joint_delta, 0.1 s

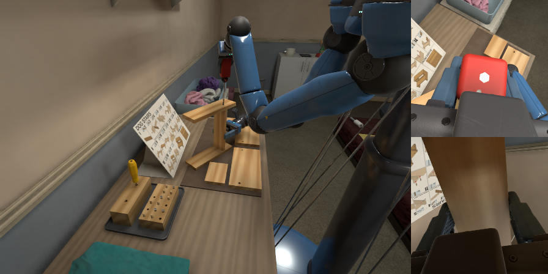R joints 33 10 63 87 -96 73, 508 -229 115, 44 90 -2, -90 44 0, 72. L joints -41 43 111 16 -105 -9, 501 -227 484, 38 -67 -64, -87 -49 0, 46. Torso joints 713. Base. Camera 254 707 681, 29 -80 -52, -94 -34 0

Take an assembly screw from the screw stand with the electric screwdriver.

R500500497504498499490 L500499495500501499490 B500500500
